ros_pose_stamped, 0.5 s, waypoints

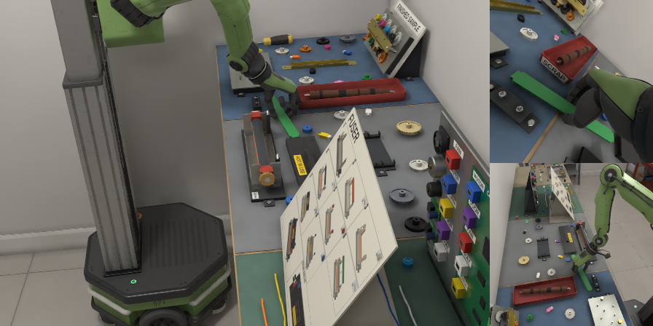R 427 -269 16, 0 0 -100, 99 14 -1, 24, tips 15 27 124, 23 67 125, 7 66 125, -10 41 62. Base. Camera 176 -1815 843, 8 84 -53, 99 -13 -6
pose: {position: {x: 0.4273, y: -0.2688, z: 0.0159}, orientation: {x: -0.657, y: -0.754, z: 0.003, w: 0.000}}
gripper: {position: 0.0240}
thumb: {thumb_x: 0.0152, thumb_y: 0.0273, thumb_z: 0.1241}
index: {index_x: 0.0232, index_y: 0.0666, index_z: 0.1251}
middle: {middle_x: 0.0067, middle_y: 0.0660, middle_z: 0.1250}
ring: {ring_x: -0.0098, ring_y: 0.0405, ring_z: 0.0617}
base: {forward: 0.0000, left: 0.0000, turn_left: 0.000}

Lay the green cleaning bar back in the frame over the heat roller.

pose: {position: {x: 0.4271, y: -0.2686, z: 0.0296}, orientation: {x: -0.657, y: -0.754, z: 0.003, w: 0.000}}
gripper: {position: 0.0095}
thumb: {thumb_x: 0.0159, thumb_y: 0.0355, thumb_z: 0.1219}
index: {index_x: 0.0226, index_y: 0.0622, index_z: 0.1240}
middle: {middle_x: 0.0064, middle_y: 0.0613, middle_z: 0.1233}
ring: {ring_x: -0.0098, ring_y: 0.0415, ring_z: 0.0563}
